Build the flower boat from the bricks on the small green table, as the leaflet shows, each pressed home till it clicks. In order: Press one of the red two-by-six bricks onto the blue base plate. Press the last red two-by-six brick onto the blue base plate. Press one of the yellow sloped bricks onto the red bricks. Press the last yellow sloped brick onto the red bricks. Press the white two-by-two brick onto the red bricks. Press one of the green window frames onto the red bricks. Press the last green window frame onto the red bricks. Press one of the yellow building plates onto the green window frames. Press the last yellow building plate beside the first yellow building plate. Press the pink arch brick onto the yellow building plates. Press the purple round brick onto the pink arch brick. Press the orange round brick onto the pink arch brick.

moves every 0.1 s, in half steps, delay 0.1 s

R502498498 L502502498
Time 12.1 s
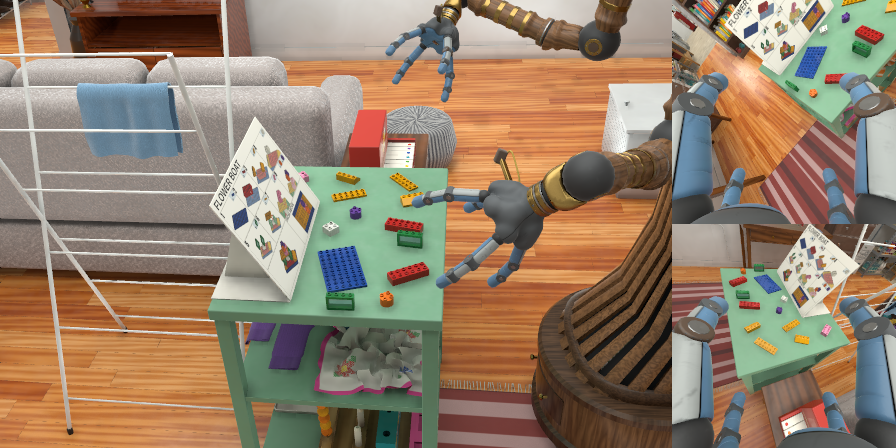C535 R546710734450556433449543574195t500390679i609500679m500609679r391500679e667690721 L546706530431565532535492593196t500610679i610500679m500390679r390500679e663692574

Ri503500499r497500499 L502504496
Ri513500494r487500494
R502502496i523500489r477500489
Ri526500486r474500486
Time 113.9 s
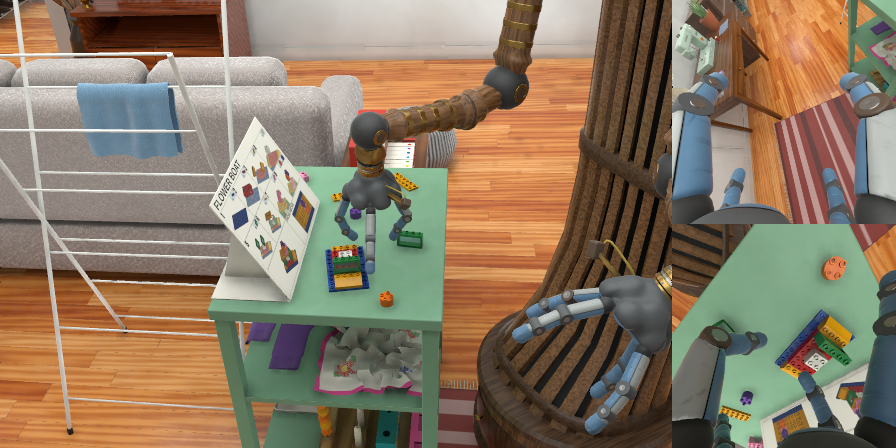C535 R509753606499600504401499510072t500454679i645500658m500546679r354500658e594691659 L574706448425565493484492598196t500610679i610500679m500390679r390500679e654692545

R570504554497518498500
R560506548497516498500
R548508536498514499500
R532512524498508499500
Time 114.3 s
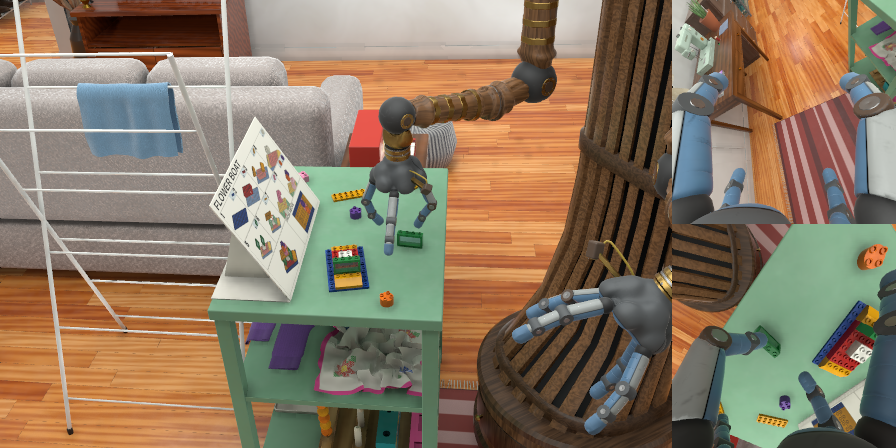C535 R524753618499600500403499524072t500454679i645500658m500546679r354500658e612693669 L574706448425565493484492598196t500610679i610500679m500390679r390500679e653692545

R518518513499506497500
R505520503
R501518498
hold
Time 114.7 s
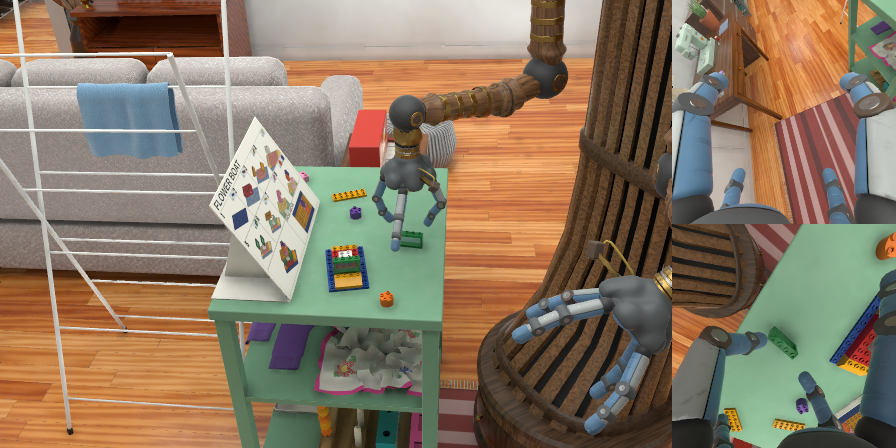C535 R529756622500600499404500529072t500454679i645500658m500546679r354500658e618692672 L574706448425565493484492598196t500610679i610500679m500390679r390500679e653692545

hold
hold
hold
R502524497500498500500
R505544496500496500500
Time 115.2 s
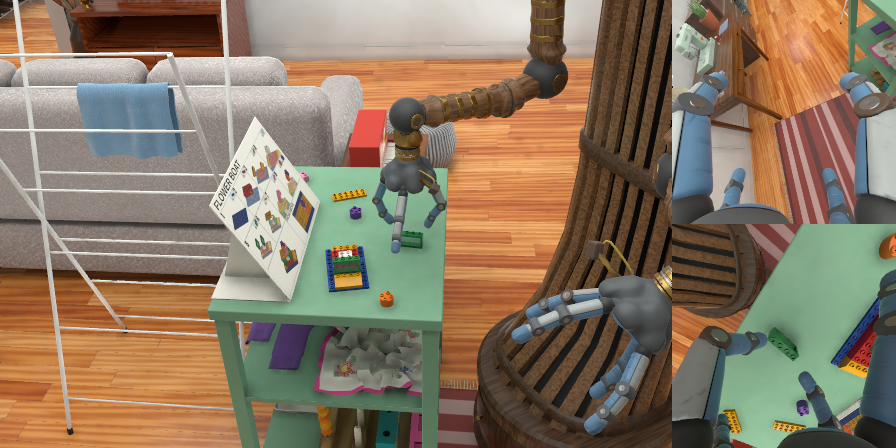C535 R530756622500600499404501529072t500454679i645500658m500546679r354500658e618692672 L574706448425565493484493598196t500610679i610500679m500390679r390500679e653692545

R505544496
R502536497
R499522497
hold
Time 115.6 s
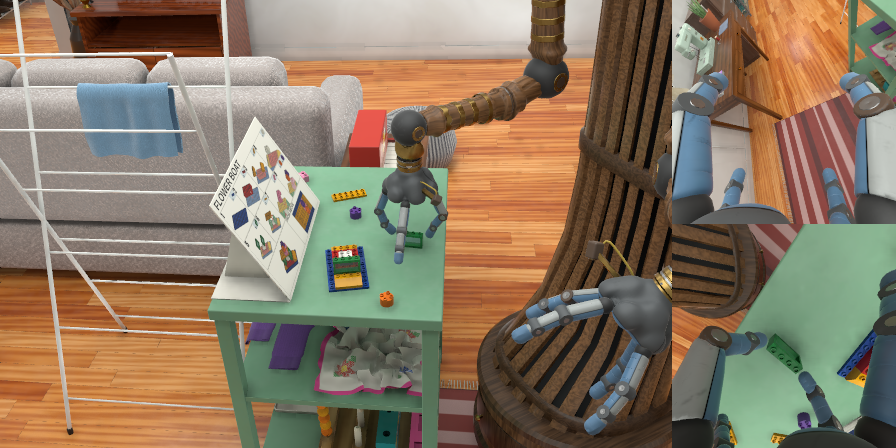C535 R531765622501600499404501527072t500454679i645500658m500546679r354500658e619692672 L574706448425565493484492598196t500610679i610500679m500390679r390500679e653692545

hold
Rt500502500m500498500
Rt500505500m500495500
hold
Rt500504500m500495500
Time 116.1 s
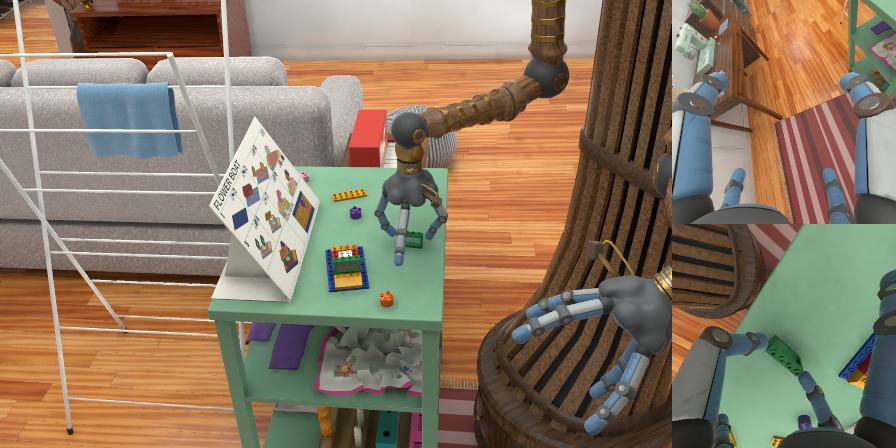C535 R531766622500600499404501527069t500456679i645500658m500545679r354500658e619692672 L574706448425565493484492598196t500610679i610500679m500390679r390500679e653692545

Rt500504500m500495500
Rt500504500m500495500
Rt500501499m500498499
Rt500504498i497500503m500494497r503500503
Rt500507497i493500506m500489495r507500506
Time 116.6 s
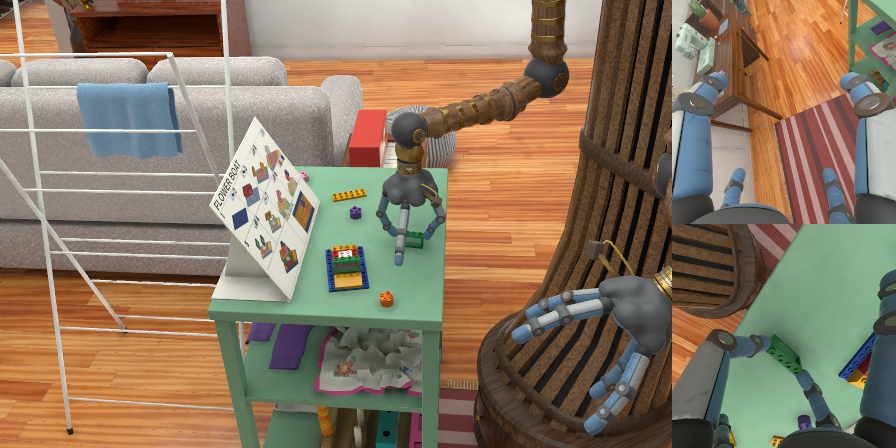C535 R531766622500600499404500527061t500460679i645500658m500540679r354500658e619692672 L574706448425565493484492598196t500610679i610500679m500390679r390500679e653692545

Rt500508497i492500506m500488496r507500506
R499500497i492500506r508500506
R498484496i492500506r508500506
R490466494500498500500i492500505r508500506
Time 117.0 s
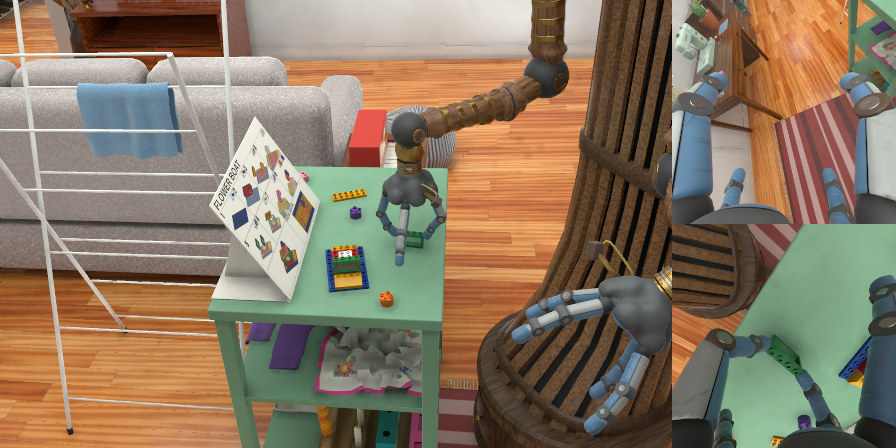C535 R531765622500600499404500527059t500461678i637500664m500539678r361500664e619692672 L574706448425565493484492598196t500610679i610500679m500390679r390500679e653692545

R461464488500490500500i492500505r508500505
R430470481500482500500i492500505r508500505
R410476474501480498500i492500505r508500505
R403482472501480498500i492500505r508500505
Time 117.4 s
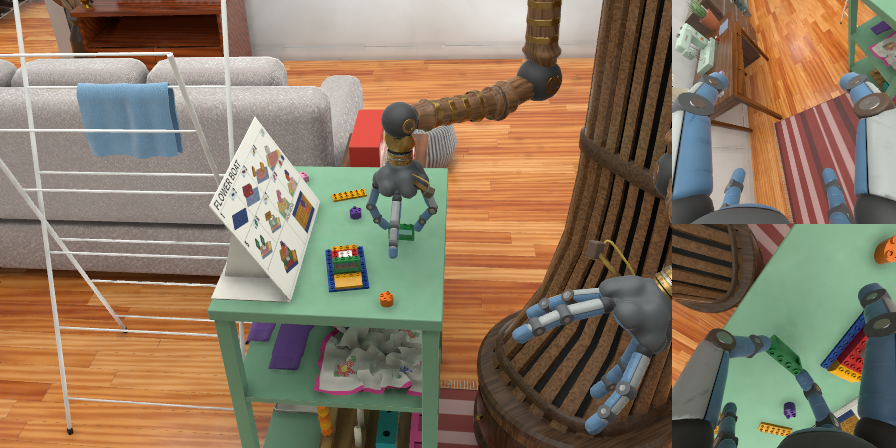C535 R522757620500600499402500520059t500461678i628500670m500539678r371500670e612693669 L574706448425565493484493598196t500610679i610500679m500390679r390500679e653692545

R403486472500478500500i491500504r507500504
R406488474502478501500
R417490476502482501500i495500502
R431494479499486502500
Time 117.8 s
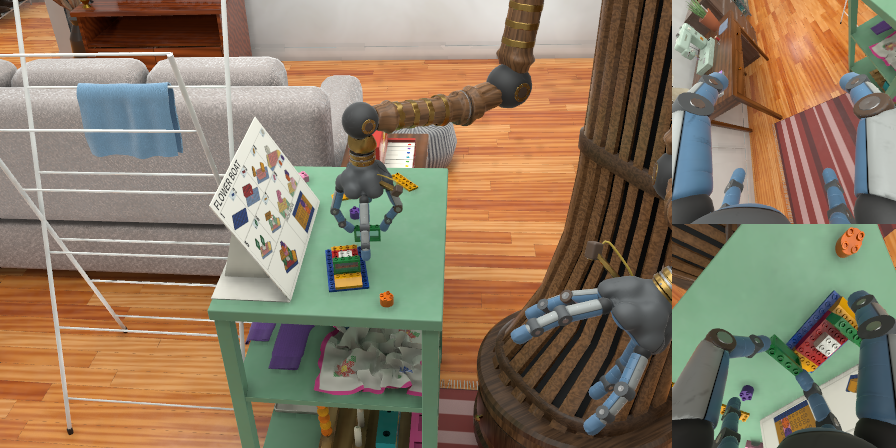C535 R501754614501600500400501503059t500461678i618500676m500539678r379500675e591691660 L574706448425565493484493598196t500610679i610500679m500390679r390500679e653692545

R453506486499490502500r502500500
R470514491499492502500
R487518495r502500501
R496516495r503500501
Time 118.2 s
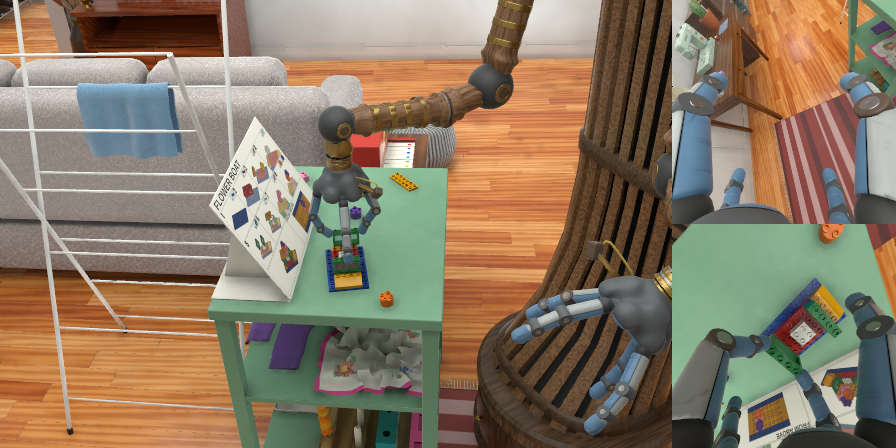C535 R490754611501600499400501494059t500461678i616500677m500539678r382500676e581689656 L574706448425565493484493598196t500610679i610500679m500390679r390500679e654692545

R499514497
hold
R499506497
hold
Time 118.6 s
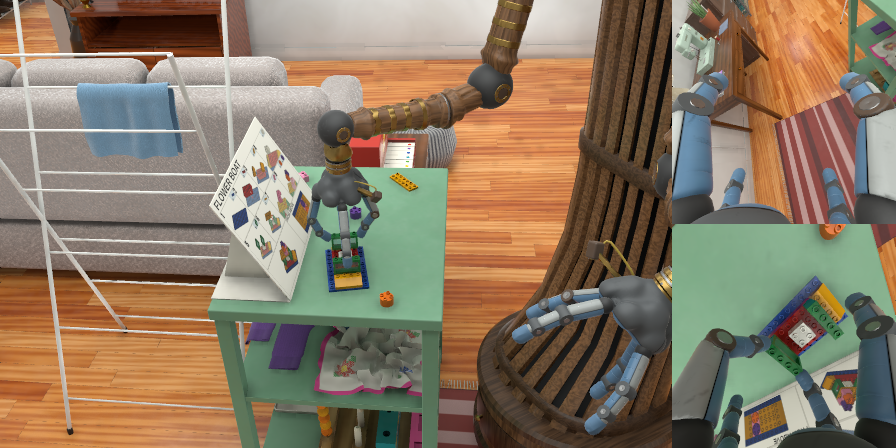C535 R489756611500600499400500494059t500461678i616500677m500539678r385500677e581689656 L574706448425565493484492598196t500610679i610500679m500390679r390500679e654692545

hold
hold
R497508498
R495512497500498500500
R497512498
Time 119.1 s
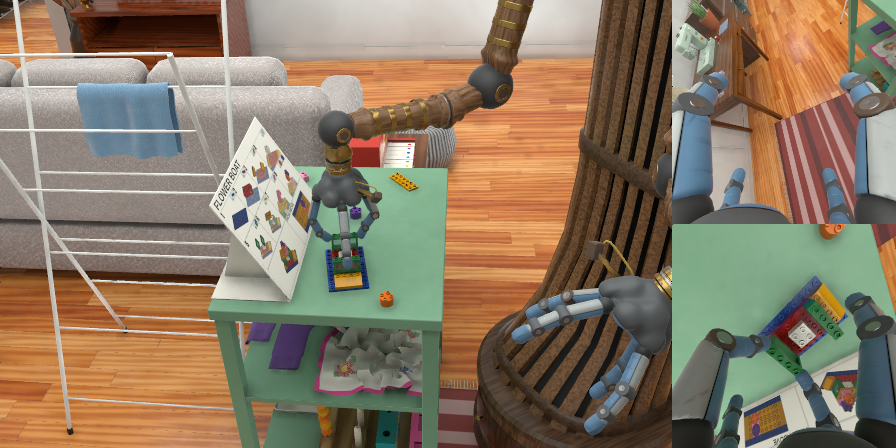C535 R489757611500600499400500494059t500461678i616500677m500539678r385500677e581689656 L574706448425565493484492598196t500610679i610500679m500390679r390500679e653692545

R498512496
R499510497
R499508497
hold
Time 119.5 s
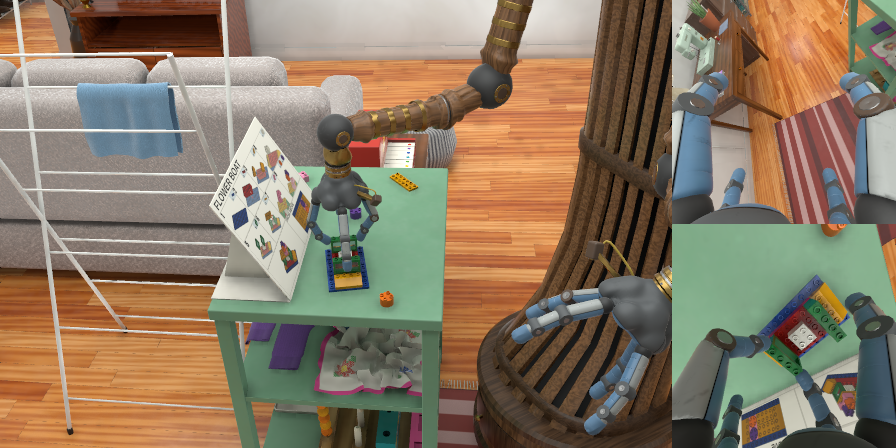C535 R489759611500600499400500493059t500461678i616500677m500539678r385500677e581689656 L574706448425565493484493598196t500610679i610500679m500390679r390500679e653692545

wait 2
Rt500514495i503500499m500480492r496500498
R499508497t500522490i504500498m500468484r495500498
R499512497t500525488i502500499m500465481r497500499
R499514497t500525488i499500501m500464482r501500501
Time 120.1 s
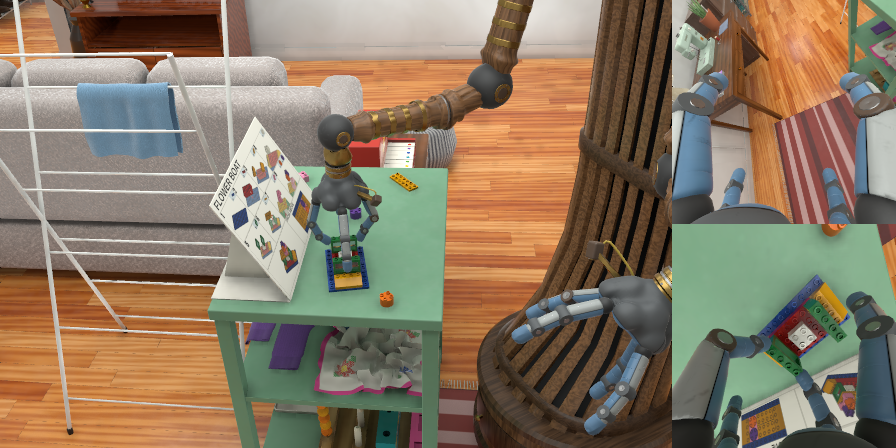C535 R489759611500600499400500493057t500462678i618500676m500539678r382500676e581689656 L574706448425565493484492598196t500610679i610500679m500390679r390500679e653692545

R499518497m500465482
R499522497i497500501r503500501
R499522497
R499524497
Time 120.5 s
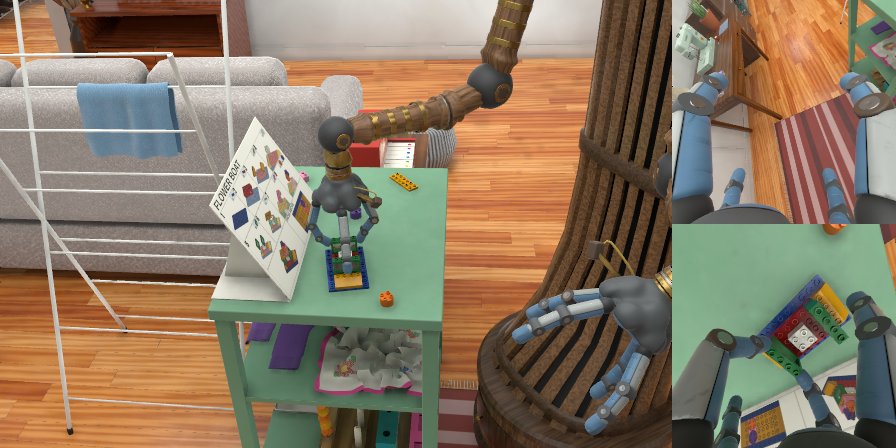C535 R489760611500600499400500493057t500462678i617500677m500538677r383500677e581689655 L574706448425565493484492598196t500610679i610500679m500390679r390500679e653692545

hold
hold
hold
R501524498
R501526498
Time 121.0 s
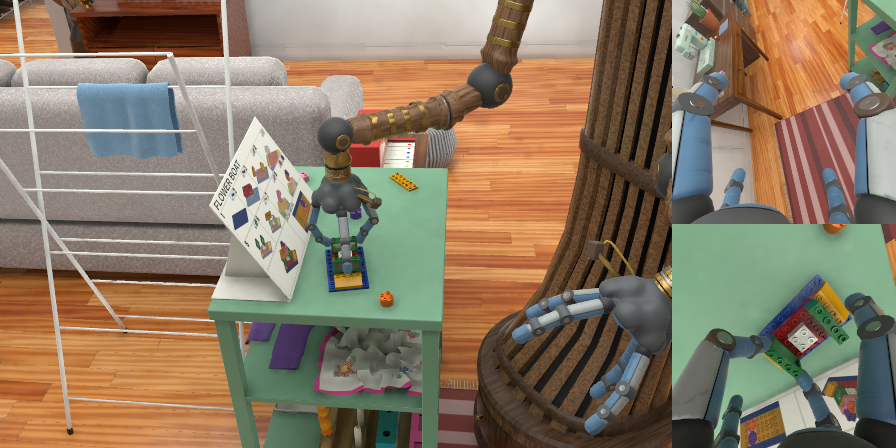C535 R489760611500600499400500493056t500462678i616500676m500538677r384500677e580689655 L574706448425565493484492598196t500610679i610500679m500390679r390500679e653691545

hold
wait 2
R501516498t500513495m500481493
R501508498t500501500m500499500
R501508498t500499500m500501500
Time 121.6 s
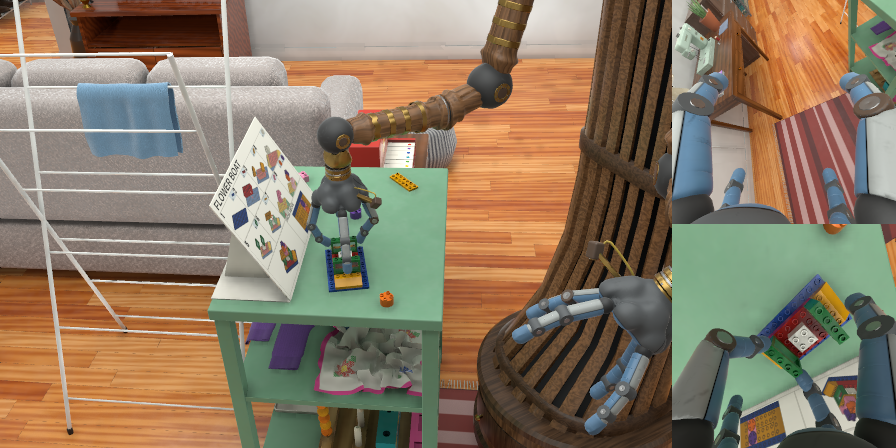C535 R489760611500600499400500493057t500461678i616500676m500538677r384500677e580689655 L574706448425565493484492598196t500610679i610500679m500390679r390500679e653692545

Rt500499500m500501500
Rt500499500m500501500
Rt500498500i502500499m500502500r498500499
Rt500497500m500502500
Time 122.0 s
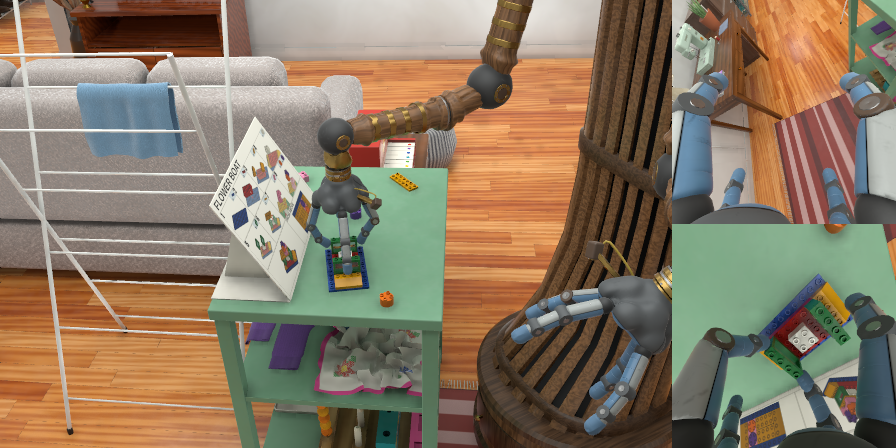C535 R489761611500600499400500493062t500459678i616500676m500541678r384500677e581689656 L574706448425565493484493598196t500610679i610500679m500390679r390500679e653692545

Rm500502500
Rt500499500
R498500496t500499500i511500495m500502500r489500494
R498484496t500499500i519500490r484500491
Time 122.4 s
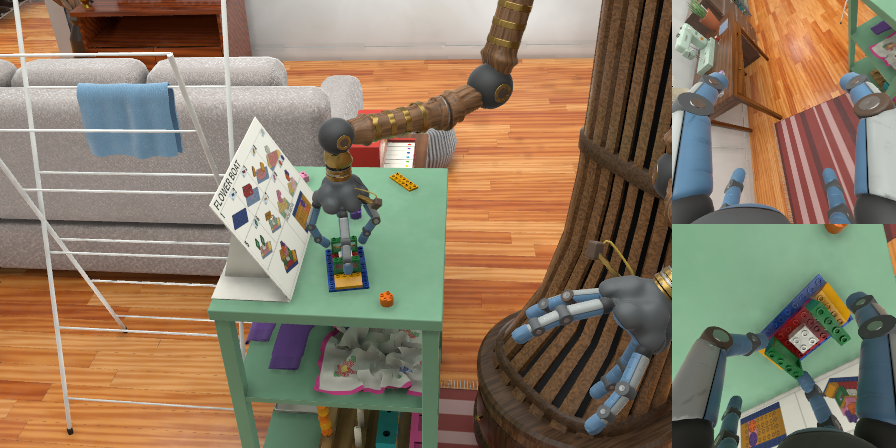C535 R489761611500600499400500493067t500456678i617500676m500543678r383500676e581689656 L574706448425565493484492598196t500610679i610500679m500390679r390500679e653692545

R498466496t500498501i517500490m500502501r478500487
R499460497i516500489m500502501r483500489
R499462497i512500491r488500491
R499478497i509500493r494500494
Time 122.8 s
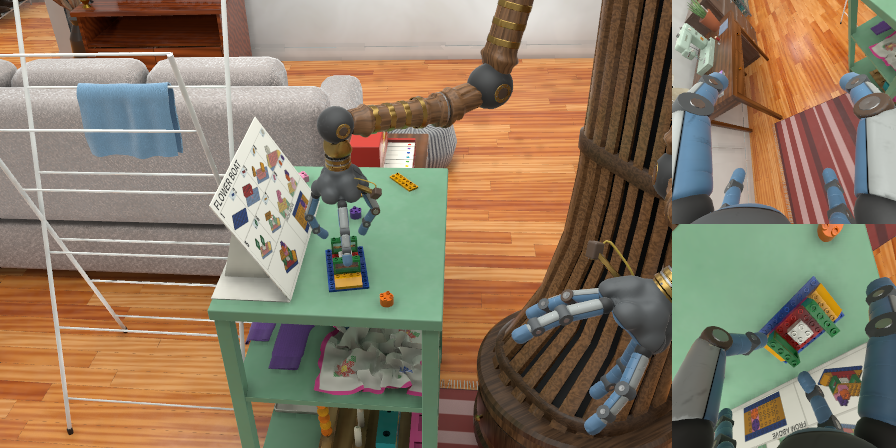C535 R489753611500600499400500493071t500454679i639500664m500545679r360500663e581689656 L574706448425565493484492598196t500610679i610500679m500390679r390500679e653692545

Rr496500496
Ri502500498
Ri501500499r498500499
Rt500499500m500501500
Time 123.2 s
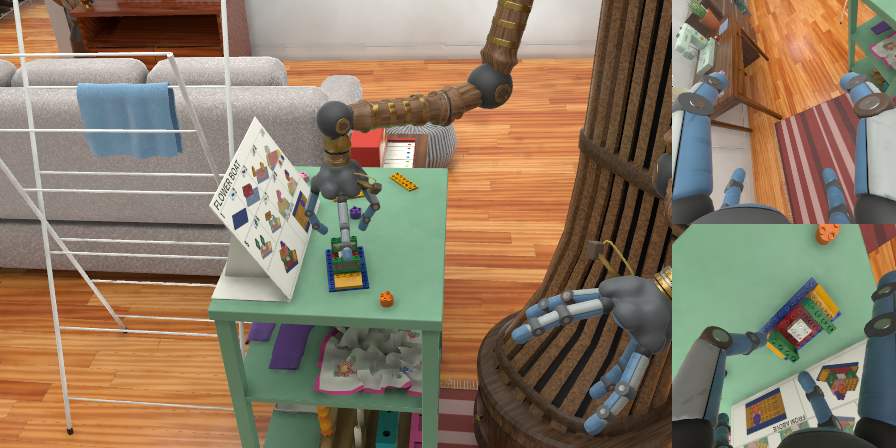C535 R489751611500600499400500493071t500454679i644500659m500545679r355500658e581689655 L574706448425565493484492598196t500610679i610500679m500390679r390500679e653692545

Rt500490503i502500498m500510503
Rt500473505m500530505
Rt500454503m500549503
Rt500449497i503500497m500549498
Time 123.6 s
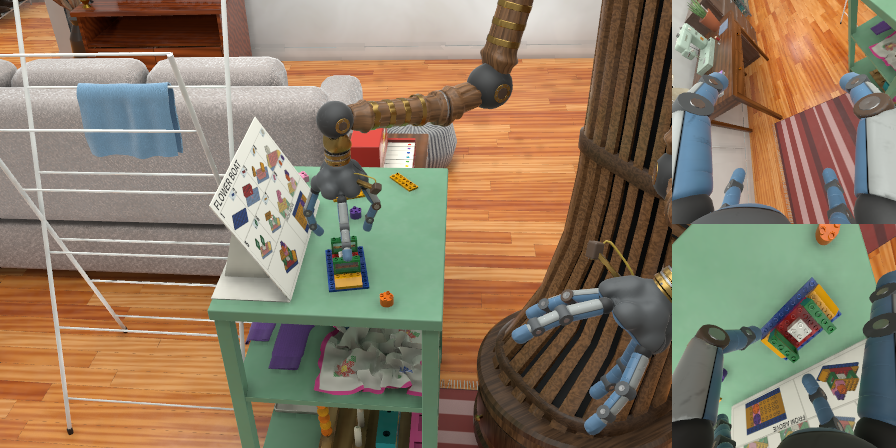C535 R489751611500600499400500493107t500436684i644500660m500563683r354500658e581689655 L574706448425565493484492598196t500610679i610500679m500390679r390500679e653692545

Rt500466496m500538495
Rt500481496
Rt500491498
hold
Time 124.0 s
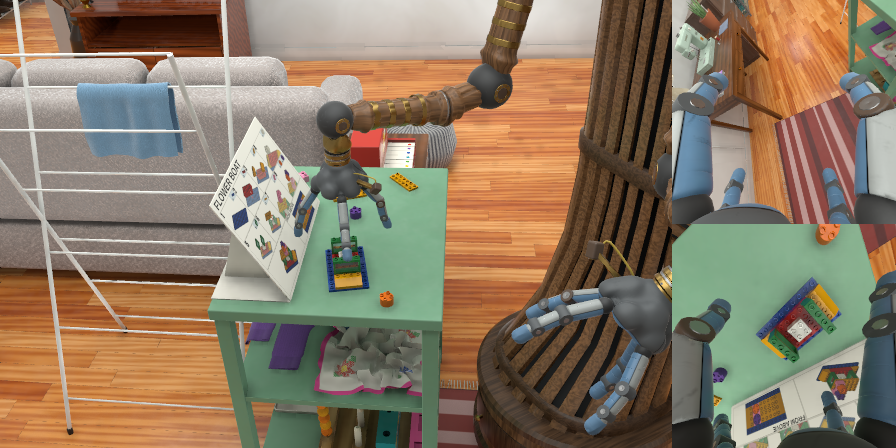C535 R489751611500600499400500493195t500392680i644500660m500608680r354500658e581689655 L574706448425565493484492598196t500610679i610500679m500390679r390500679e653692545

hold
R503504507t500509500i502500498m500498500
R507506516501498498500t500514500m500492500
R512508526501496498500m500489500
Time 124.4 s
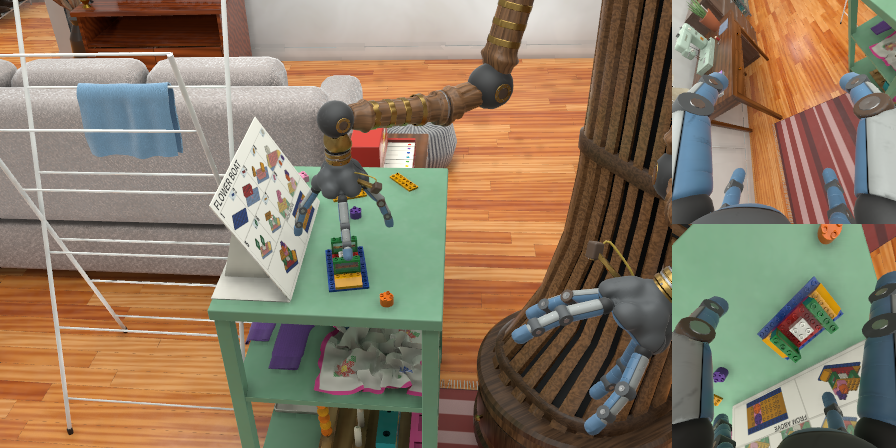C535 R490751613500600499400500493195t500394680i643500660m500608679r354500658e582689656 L574706448425565493484492598196t500610679i610500679m500390679r390500679e653692545

R515508533500494500500t500509499i503500497m500490499
R520510540500494500500t500506499m500490499
R523510547502492501500t500505500m500490500
R527512551502490501500t500505500m500488500
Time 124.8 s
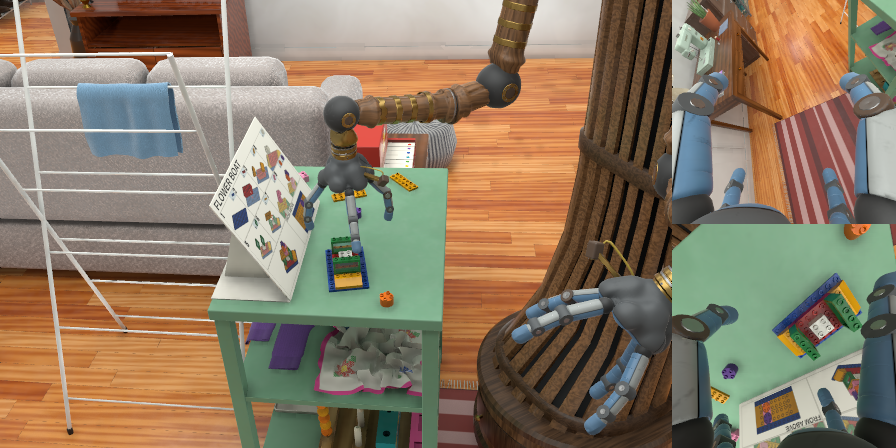C535 R494752621500600499401500488168t500406679i642500661m500594679r354500658e587690659 L574706448425565493484492598196t500610679i610500679m500390679r390500679e653692545

R526512553501492498500t500506500m500488500
R525512552501492498500t500507500m500489500
R526512550500492500500t500508500m500488500
R526512553501492498500t500508500m500488500
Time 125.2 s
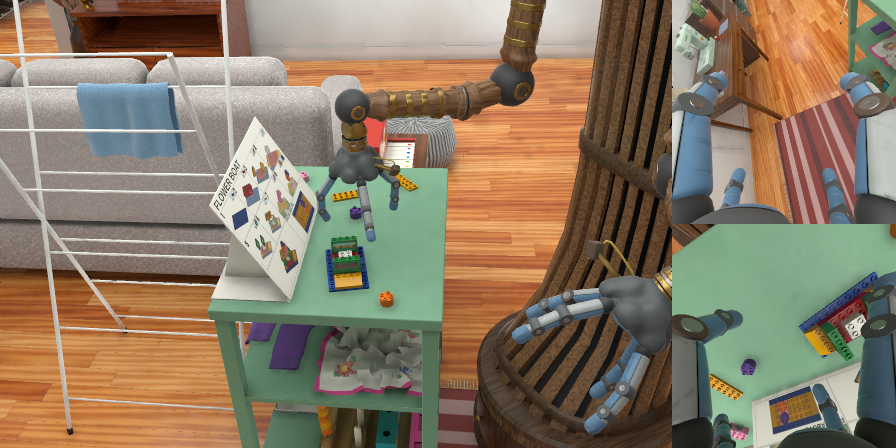C535 R500754633500600499402500481147t500414679i642500661m500580679r354500658e596692664 L574706448425565493484492598196t500610679i610500679m500390679r390500679e653692545

R526510553503490499500t500508500m500488500
R527510551502490501500t500508500m500488500
R526512553500492500500t500508500m500488500
R526512553501492498500t500508500m500488500
